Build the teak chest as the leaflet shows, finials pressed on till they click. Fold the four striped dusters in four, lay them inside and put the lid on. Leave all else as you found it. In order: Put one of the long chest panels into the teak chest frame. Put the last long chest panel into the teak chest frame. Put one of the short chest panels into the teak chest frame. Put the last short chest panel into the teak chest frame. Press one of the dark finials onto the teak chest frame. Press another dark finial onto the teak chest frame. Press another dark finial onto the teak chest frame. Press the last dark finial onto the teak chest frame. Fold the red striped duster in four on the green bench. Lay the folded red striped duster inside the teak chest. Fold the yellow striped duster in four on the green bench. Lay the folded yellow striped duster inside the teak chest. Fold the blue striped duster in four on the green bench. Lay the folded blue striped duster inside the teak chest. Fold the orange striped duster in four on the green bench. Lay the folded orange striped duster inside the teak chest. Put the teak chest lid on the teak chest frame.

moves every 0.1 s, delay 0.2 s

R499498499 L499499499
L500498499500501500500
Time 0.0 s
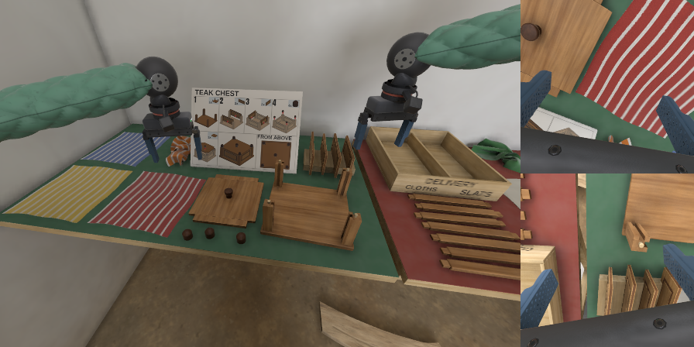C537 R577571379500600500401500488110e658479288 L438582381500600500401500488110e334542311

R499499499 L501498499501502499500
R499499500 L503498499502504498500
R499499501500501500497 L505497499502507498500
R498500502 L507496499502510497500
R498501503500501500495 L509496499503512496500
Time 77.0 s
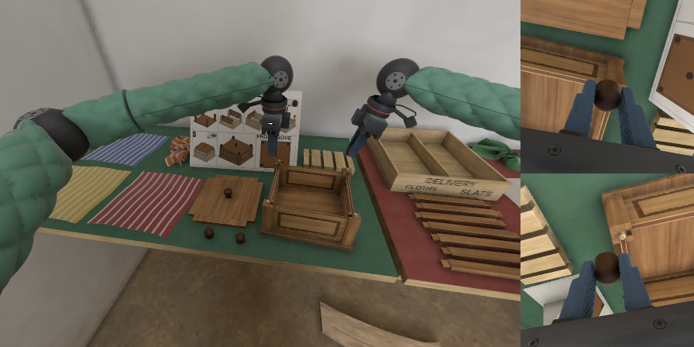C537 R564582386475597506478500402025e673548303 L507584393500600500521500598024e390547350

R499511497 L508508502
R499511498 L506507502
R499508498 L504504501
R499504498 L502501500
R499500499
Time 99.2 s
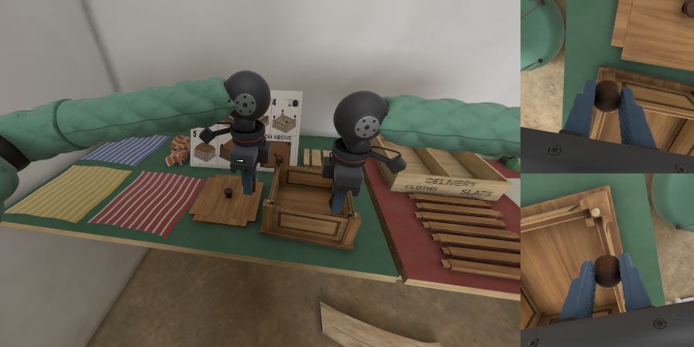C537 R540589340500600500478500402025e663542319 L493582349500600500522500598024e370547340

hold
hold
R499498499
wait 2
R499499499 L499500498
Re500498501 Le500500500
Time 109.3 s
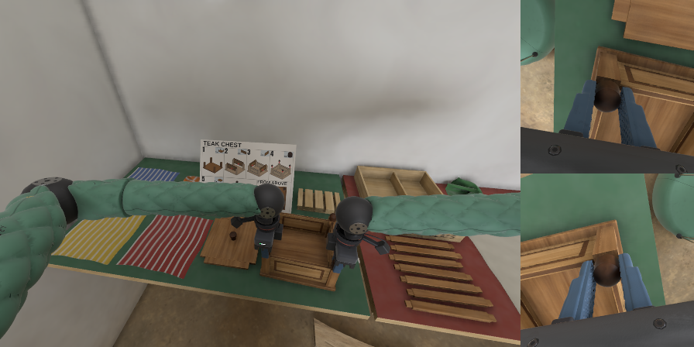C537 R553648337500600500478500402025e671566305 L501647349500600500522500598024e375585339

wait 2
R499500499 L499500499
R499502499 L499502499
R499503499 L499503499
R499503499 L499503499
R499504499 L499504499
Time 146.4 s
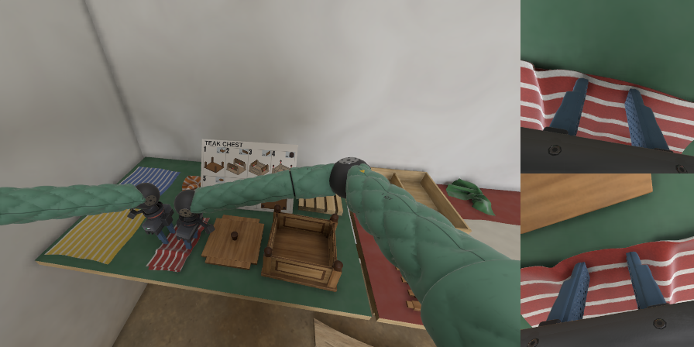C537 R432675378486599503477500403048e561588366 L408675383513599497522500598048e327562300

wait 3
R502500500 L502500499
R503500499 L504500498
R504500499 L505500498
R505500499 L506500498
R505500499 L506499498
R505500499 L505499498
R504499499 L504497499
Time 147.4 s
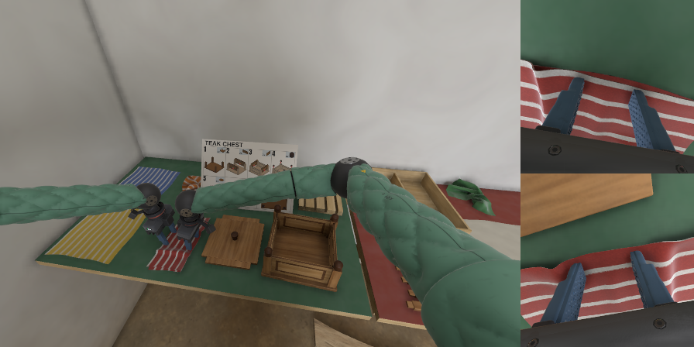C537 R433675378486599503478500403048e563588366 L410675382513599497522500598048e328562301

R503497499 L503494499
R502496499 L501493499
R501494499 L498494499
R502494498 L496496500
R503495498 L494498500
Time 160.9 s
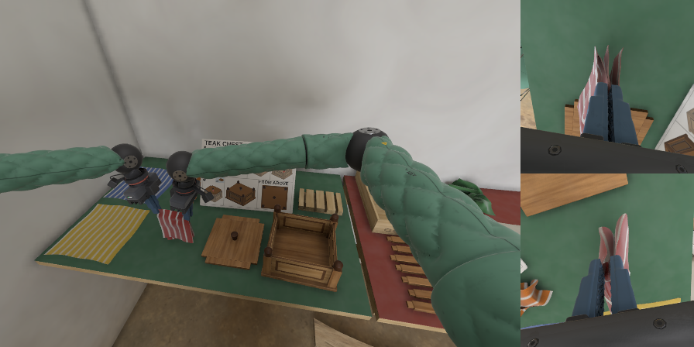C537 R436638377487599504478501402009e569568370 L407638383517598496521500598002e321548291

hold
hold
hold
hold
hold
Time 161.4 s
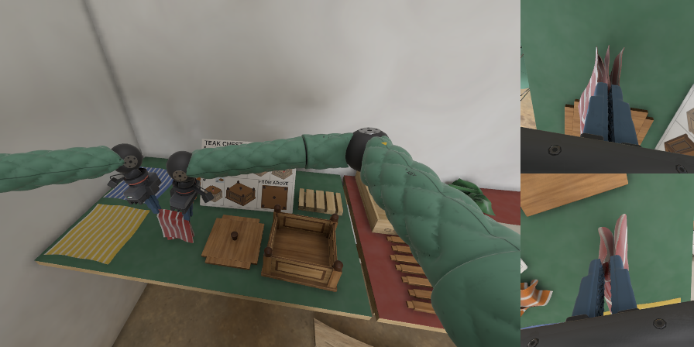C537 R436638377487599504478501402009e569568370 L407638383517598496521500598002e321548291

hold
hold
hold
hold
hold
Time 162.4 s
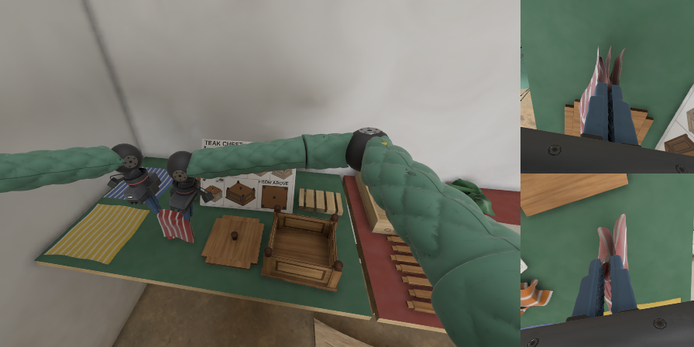C537 R436638377487599504478501402009e569568370 L407638383517598496521500598002e321548291

R504490499 L504490499
R507483499 L506483499500501501500e505493508
R509476498 L509476498
R511468498 L512468498501500502500
R512464498500500499500e506482501 L513465498
R514461499e506478501 L514460499500500501500
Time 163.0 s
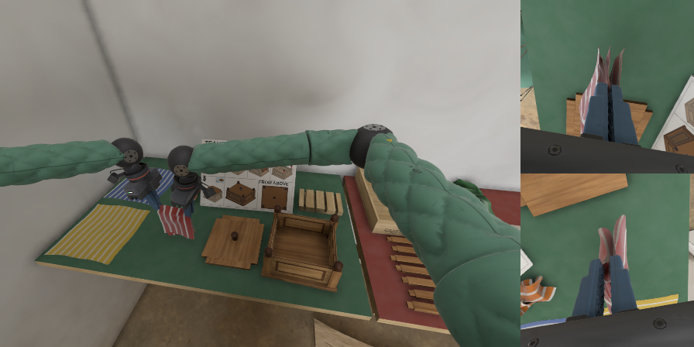C537 R438631376487599504478501402009e573563370 L410631382516599496522500598002e321543291

R517462499 L516462499500500501500e509486512
R525470499499499499500 L524470499500500502500e514484519
R533480500 L533480500500500502500
R540492500 L540492500500500502500
R543495501500500499500 L544495501
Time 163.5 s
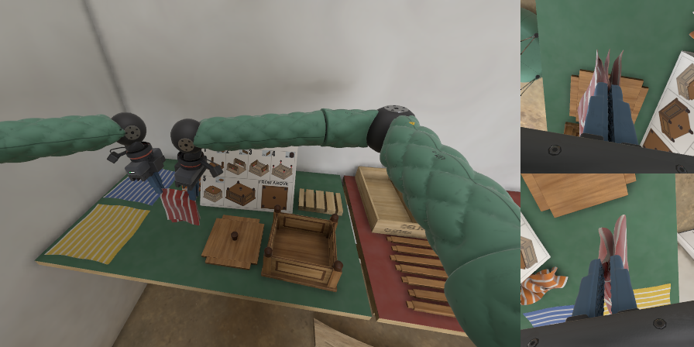C537 R449613376488599503479501402009e584553369 L420613383513599497521500598002e326535297

R544498500 L545498500500500501500e525497532
R544498499 L544498499500500501500e527496532
R545498499 L544497498501500501500e529497532
R545498499499500499500 L545498499501500501500e530499532
R544498499 L544498500e532501532
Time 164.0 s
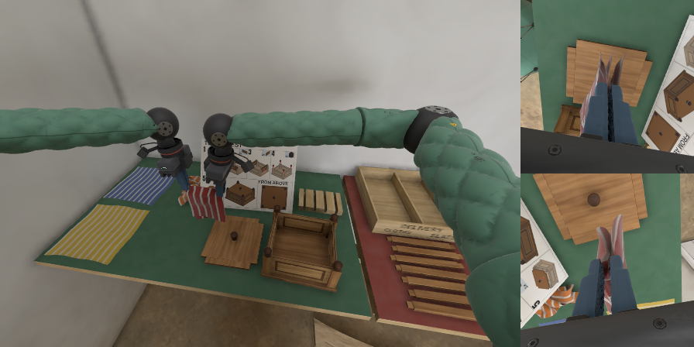C537 R471611376489599503479501402009e605552362 L443611383511599497521501598002e338532312

R545499500 L544499500e533501531
R545499501 L544498500
R545498500 L545498499
R544498499 L544498499e536503528
R544498500 L544498499e537502527
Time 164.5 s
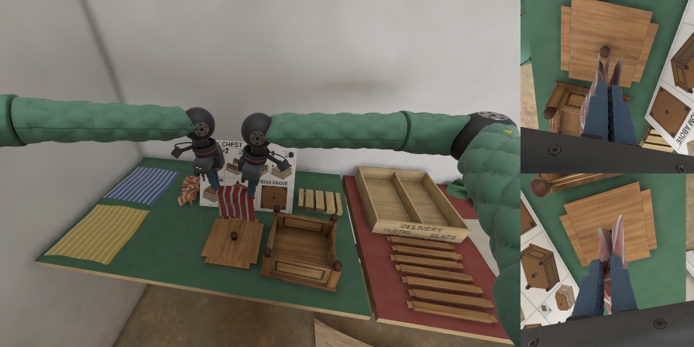C537 R495611377489599502479500402009e627553351 L466611383510599497522500598002e353530326

R543498500 L543498499e537502525
R543498499 L543499499e538503524
R543498499 L543498500500501500500
R543498500e529498474 L543498500
R542498500 L542498500
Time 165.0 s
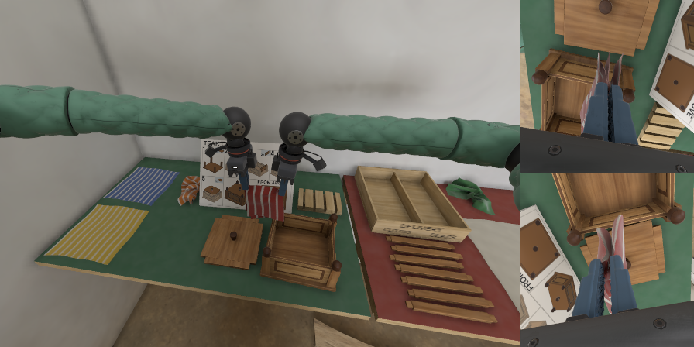C537 R519611377489599502479500402009e647552336 L490611383510599497522500598002e372529339

R543497500 L543498499e540505519
R542499499 L542498499e540504517
R541499500 L541499499e541505516
R533505500 L532505500
R521511500 L521511500
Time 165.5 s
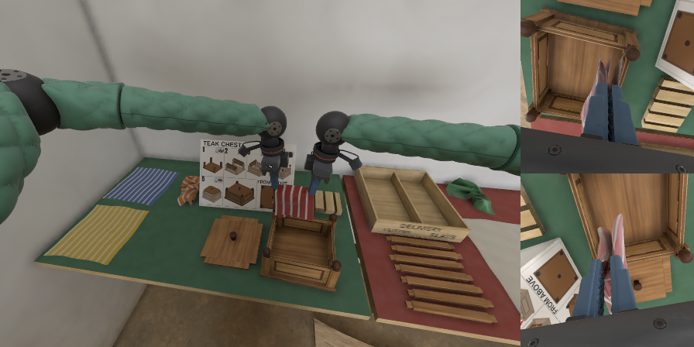C537 R542611378489599502479500402009e662552319 L514611384510599497522501597002e392529348

R510517501500501499500 L511517501
R502519502 L502519502
R500516501 L499516501
R500509499 L499509499e507508503
R500503498 L500504498
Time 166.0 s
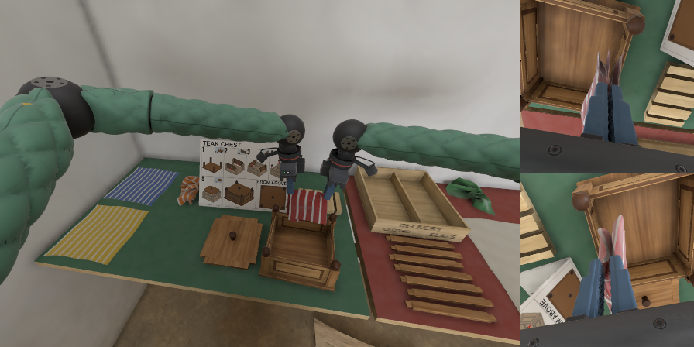C537 R550619379490599502478500402009e665555315 L522619385510599497522501597002e398535350

hold
hold
hold
hold
hold
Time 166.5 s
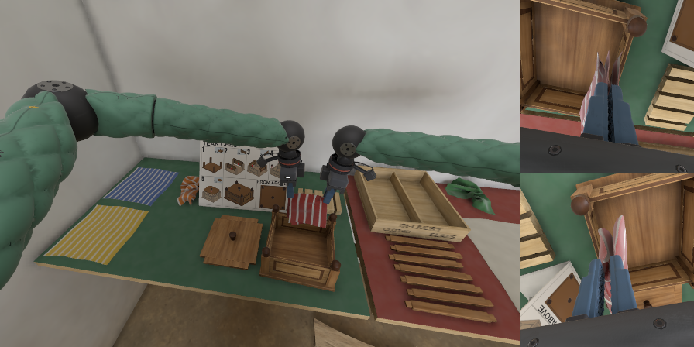C537 R550621379490599502478500402009e665555315 L522621385510599497522500597002e398535351

L498498498
R497499499 L497498498
hold
hold
hold
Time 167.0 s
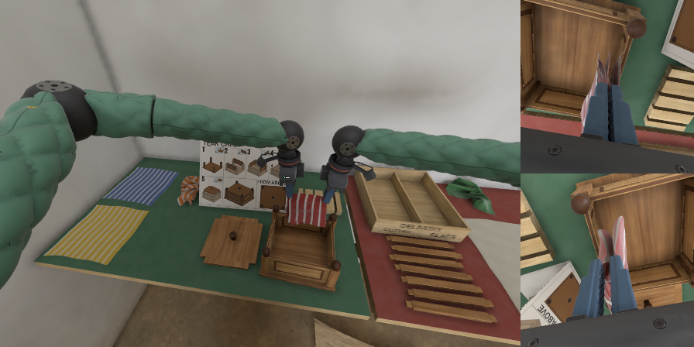C537 R550621379490599502478500402009e664556315 L521621385510599497522500597002e398535350

hold
hold
hold
hold
hold
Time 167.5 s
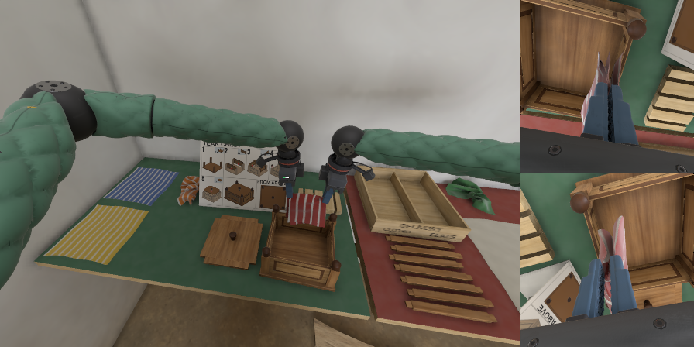C537 R550621379490599502478500402009e664556315 L521621385510599497522500597002e398535350

R498502497 L498502497
R498507495 L498507496
R498514494 L497514494
R498519495e498506503 L497520494
R498523498 L498524497
R499524501 L500524501
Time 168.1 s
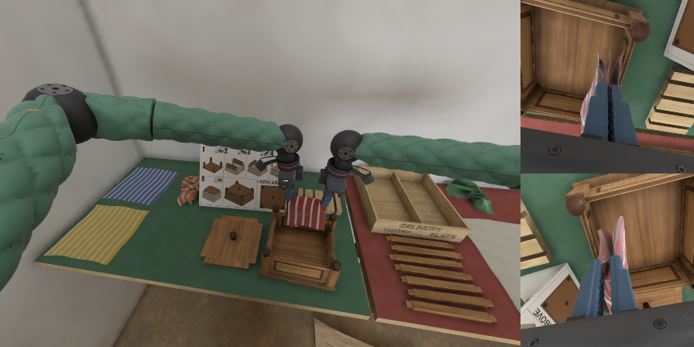C537 R549626377490599502478500402009e664557315 L521626383510599497522501597002e397539351

R500526502 L500526503e510519504
R501525503501500500500 L500526503e508517503
R500523501502500500500 L499523500502500500500
R499519497503500499500 L499519497503500499500
R498517493503500499500 L498516494504500499500
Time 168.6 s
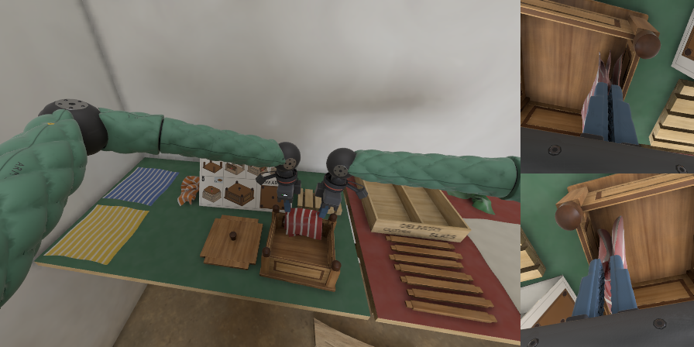C537 R549641379490599503478501402009e663563316 L521641384510599497522500597002e400546352

R497516491504500499500 L497516491504500499500
R497514490504500499500e498505502 L497515489504500499500
R497515487504500499500 L496516488504500499500
R497514487505500499500 L497514487504500499500
R497514487505500499500e499505501 L496514486504500499500e501508500
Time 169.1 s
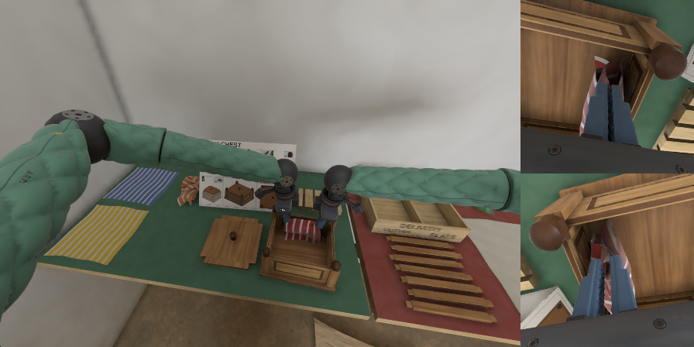C537 R549651375491599509478507403008e663566316 L520651381512599504522493597002e398551352

R497513486504500499500e498508501 L496513486504500499500
R496512486503500499500 L496511487504500499500
R497511486502500499500 L497510485
R497508486502500500500 L497509486502500500500
R496508485502500500500 L496508485502500500500
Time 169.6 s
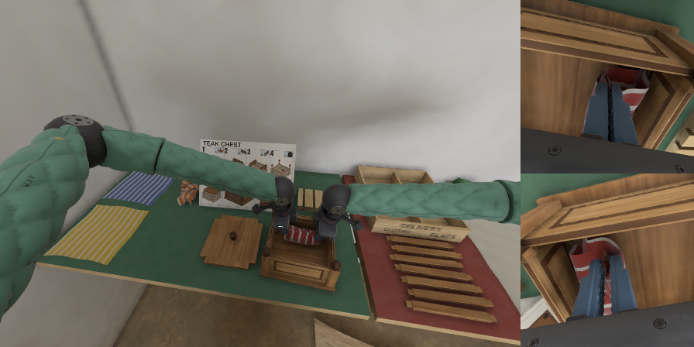C537 R547658368493598516479515403008e663569315 L518658374513598511522486597002e396553351

R496508485 L496507485
R497506488501500499500 L496506488501500500500
R497505490 L497505490501500500500
R498502494501500500500 L498502494
hold
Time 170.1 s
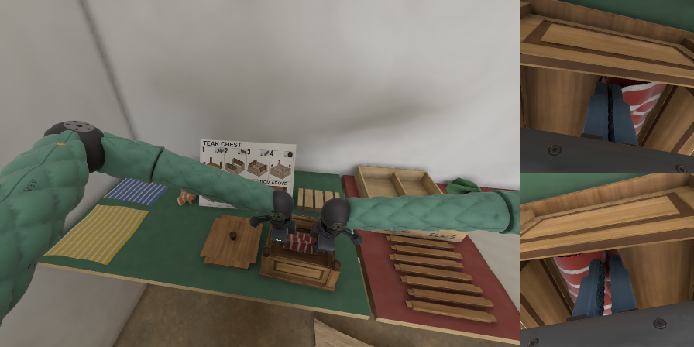C537 R546663362494598519479517404008e663572314 L517663367514598514522484596002e395556351

hold
hold
hold
R499495498 L499496498
R499492497 L499493497
R499491496 L498490496501500500500e500496500
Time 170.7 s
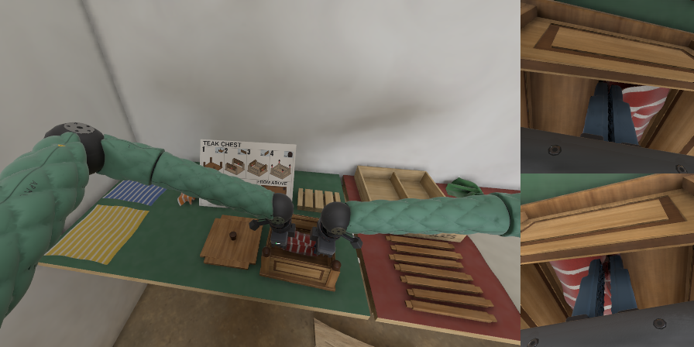C537 R546664361493598520479518404008e664572314 L517663366514598514522483596002e395556351

R498490494 L498489495e500494501
R497492492501500499500 L498492492501500499500e499496500
R498495489 L497496489
R497494489502500500500 L497494490502500500500
R497498488 L497497489502500500500
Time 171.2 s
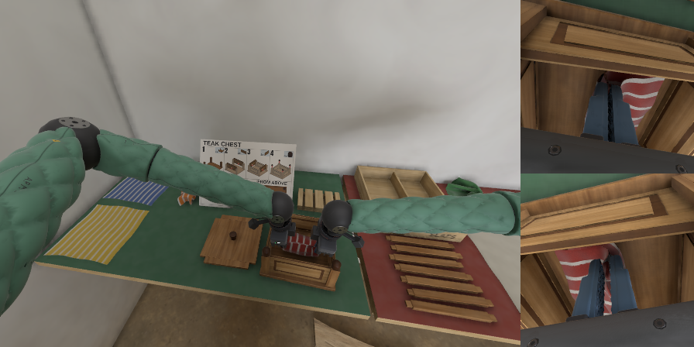C537 R545659358494598520479519404008e664571313 L516659364514598515522482596002e393552350

R497498489501500499495 L498497489
R497497492501500499500 L498497491501500500500
R498498495 L498498495501500500500
hold
hold
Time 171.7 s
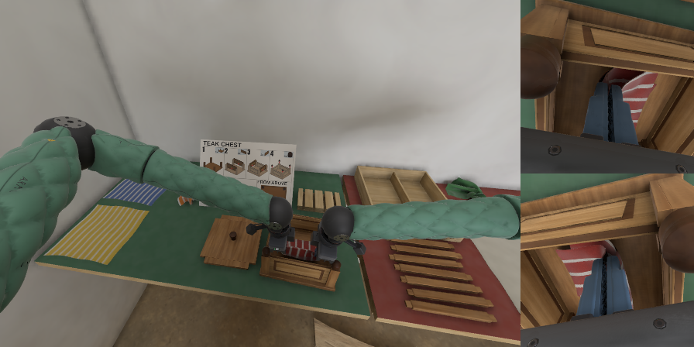C537 R544659354494597523479521405003e665572313 L515659359514597517522480596002e393552350

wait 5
L500499498
R500498498
hold
hold
R499499499
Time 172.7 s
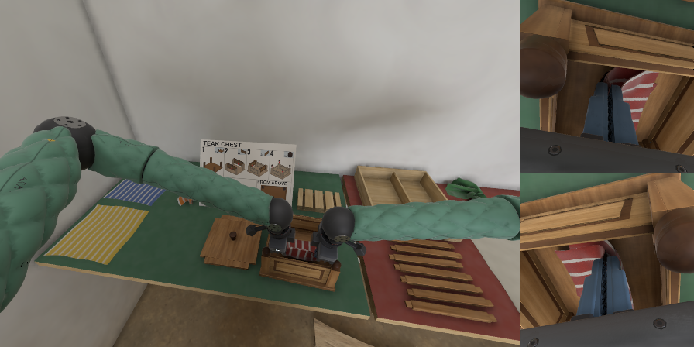C537 R544659353494597523479521405003e665572312 L515659359514597517522480595002e393552350

R499499499501499500525 L499499499500500500526
hold
R499499499500500500500
hold
hold
hold
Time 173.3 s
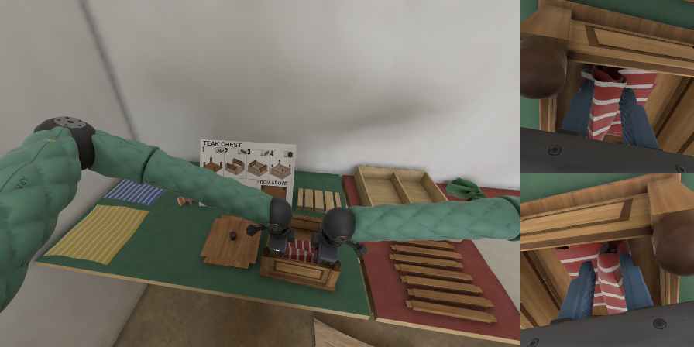C537 R544659353494597523479521405028e665572312 L515659359514597517522480596028e393553350

hold
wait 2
R500495498 L499495499
R500490497499500500500 L498490498
R501484496498500500500 L497484497499500500500
R502480495498500500500e503490498 L495480496497500500500
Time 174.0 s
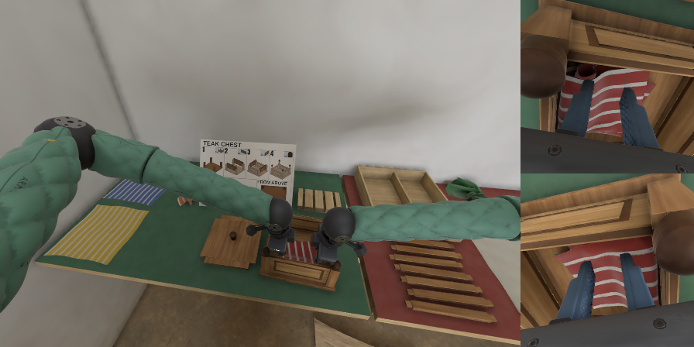C537 R544658353494597523479521404028e665571312 L515658359514597517522480595028e392551350

R502475495496500501500e505485497 L495475497496500501500
R502472497495500501500 L495472499495500501500
R503469499493500501500 L496468501493500501500
R504468500491500502500 L496468502491500502500e497484498
R504470501492500502500 L496470503492500502500e501486499
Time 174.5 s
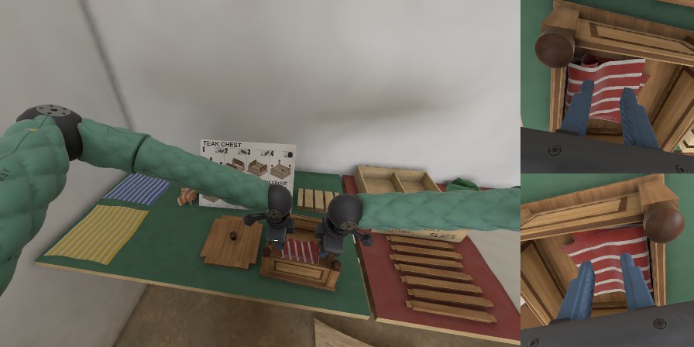C537 R546646352493598516479514403028e668565309 L513646358513599511522487597028e388544349

R503475500493500501500 L497476502493500502500e501492500
R501482499495500501500 L497482500495500501500
R500489500497500500500 L497489500
R500494500 L498494500499500500500
hold
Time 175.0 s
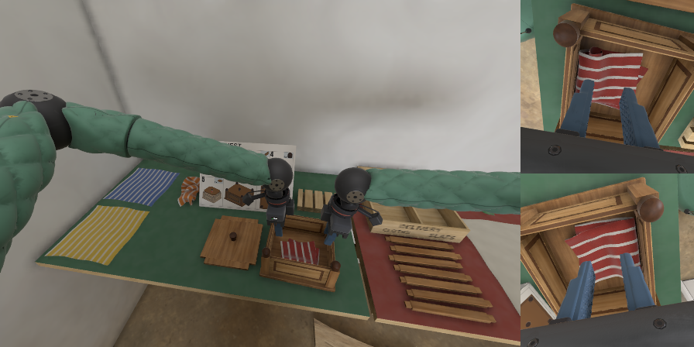C537 R548634352490599503479501402028e670560308 L512634360510599498522500598028e387538348

hold
hold
R499498499 L495499499
R499498499500500500497 L490499500500500501505
R498497499 L483498502500499501500
